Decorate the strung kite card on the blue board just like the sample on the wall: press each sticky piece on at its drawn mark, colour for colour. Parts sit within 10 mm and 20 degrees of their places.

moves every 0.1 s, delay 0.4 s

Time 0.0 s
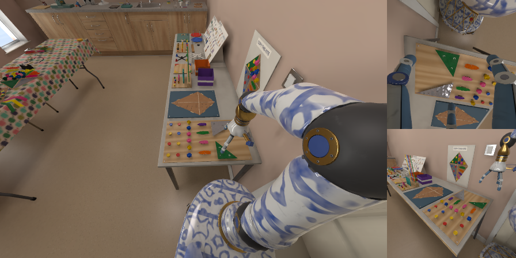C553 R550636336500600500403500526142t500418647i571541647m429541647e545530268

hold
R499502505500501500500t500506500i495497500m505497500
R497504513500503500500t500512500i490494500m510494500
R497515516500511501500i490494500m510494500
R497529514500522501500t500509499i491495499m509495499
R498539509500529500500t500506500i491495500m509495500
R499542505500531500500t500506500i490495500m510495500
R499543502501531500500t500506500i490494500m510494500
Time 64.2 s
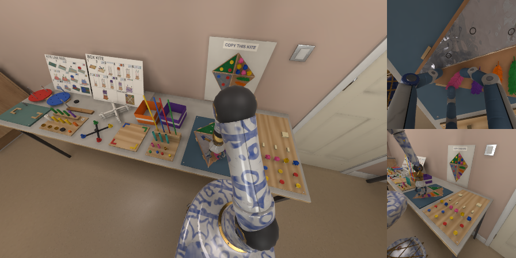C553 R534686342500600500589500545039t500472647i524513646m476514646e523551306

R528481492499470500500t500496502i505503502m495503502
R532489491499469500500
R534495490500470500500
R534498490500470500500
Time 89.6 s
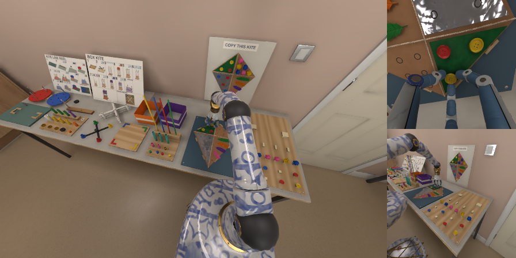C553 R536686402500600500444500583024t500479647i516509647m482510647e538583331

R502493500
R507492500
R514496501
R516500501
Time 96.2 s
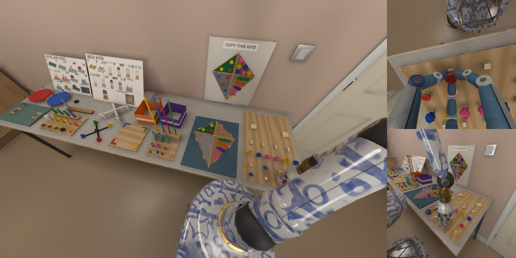C553 R625681300501600500444500583020t500481647i515509646m485510647e590548280

R494494505
R485488512
R472489522
R461493530
R453497536
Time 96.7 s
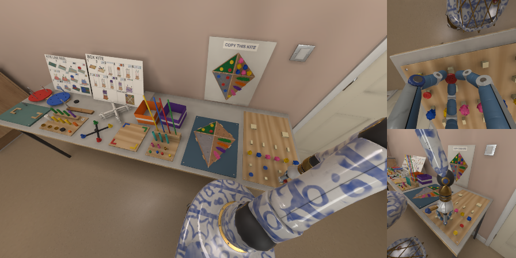C553 R624680300500600500444500583020t500481647i515509646m485510647e589546279

R450499539500500501500i494498498m508495497
R448500541
R448500540t500506498i493497498m510495496
R448500540t500507497i492496497m510494495
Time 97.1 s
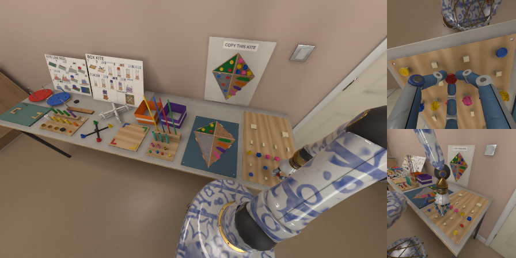C553 R613676309501600500444500583020t500481647i515509646m485510647e581543283

R448500540i491496496m511494495e469504522
R448500540
R448500540t501506498i492497497m509494496
R448500540500500501500t501505498i494498497m508494496
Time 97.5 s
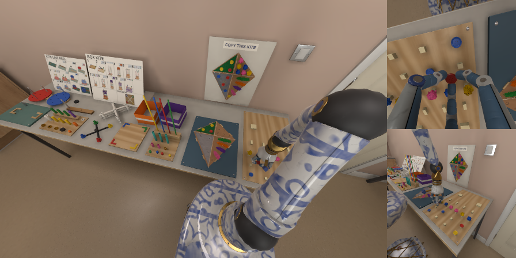C553 R591675326500600500444500583020t500481647i515509647m485510647e568542292

R448500540
R448500540m508495496
R448500540t501506498i493497497m509495495
R449503540i492496497m510494495
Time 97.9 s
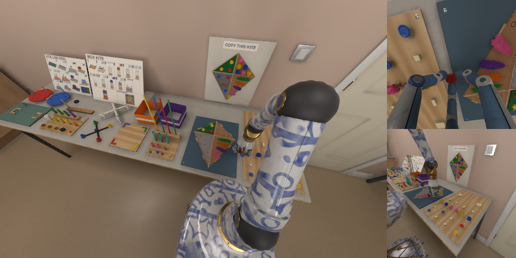C553 R569676344501600500444500583020t500482646i515509647m485510647e555545302

R452508537t501507497i491496496m511493494
R463517529t501507497
R476523519t501505498i493497497m508495496
R489520510t500502499i498499499m503498499
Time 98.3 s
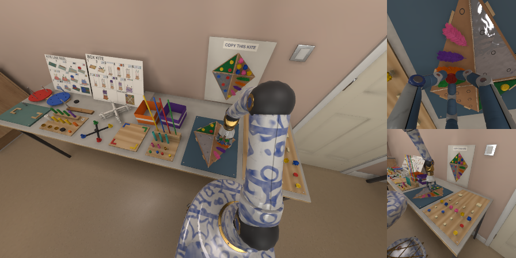C553 R546676362500600499444501583020t500482647i515509647m485510647e543551310

R497514503t500499500i501500500m499500500
R500507500t500498500i501501500m499501500
Rt500498500i502501500m498501500
Rt500498500i502502500m498501500
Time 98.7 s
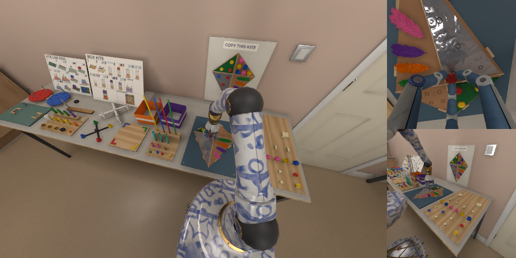C553 R530682374500600499444501583020t500482647i515509647m485510647e534561318

Rt500496500i504503500m495503500
Ri503502500m496502500
Rm497501500
R501498500
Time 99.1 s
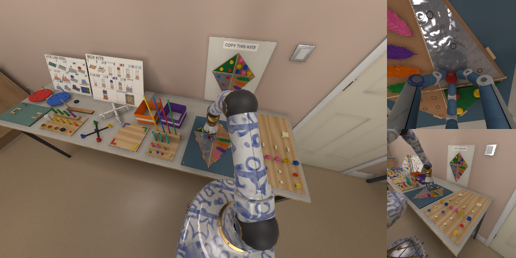C553 R528686375500600500444500583024t500480647i517510647m484511647e533564320

R502494500
R506492500
R513495500
R516500500
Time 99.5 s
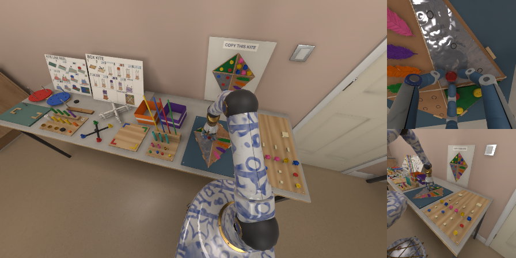C553 R529686375500600500444500583032t500476647i520512647m480513647e533564320

R512503500
R505504500
R501504500
R500503500
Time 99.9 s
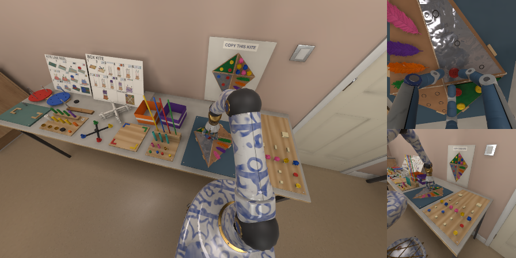C553 R532684375500600500444500583032t500476647i520512647m479513647e535562320

R501502500m500499499
R501502500i501500500
hold
hold
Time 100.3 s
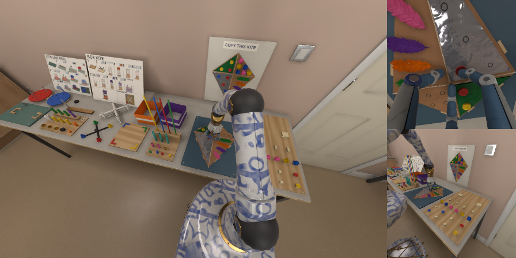C553 R535685375500600500444500583032t500476647i520512647m479513647e537563320

R503493496t500497499i503502500m497502500
R507483491t500497500i504502501
R515475481i503502500
R524475470i501501500
R532483459
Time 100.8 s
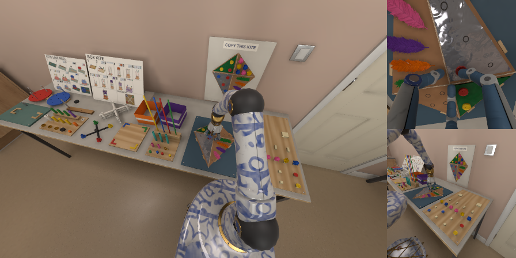C553 R535685375500600500444500583032t500476647i521512646m480512646e537563320

R537492452
R539497449
R540499448
R540500448
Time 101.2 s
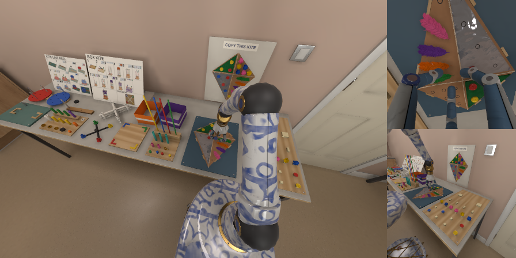C553 R543676365500600501444499583039t500473647i524514646m477514646e541553313

R540500449
R540500449499500499500
R539501450
R535504454
